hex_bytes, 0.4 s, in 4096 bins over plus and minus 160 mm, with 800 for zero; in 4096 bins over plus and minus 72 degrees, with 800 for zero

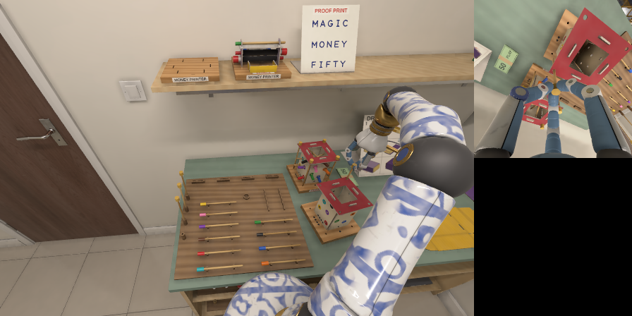R 425 514 516, -7 100 2, -97 -7 -23, 8, tips 0 -8 146, 13 8 145, -11 7 145. Base. Head -2 43. Camera 1564, 0 68 73, 100 0 0

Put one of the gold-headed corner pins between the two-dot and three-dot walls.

80F7DBA1B800800800F69800800800800800800800800800800800800800800
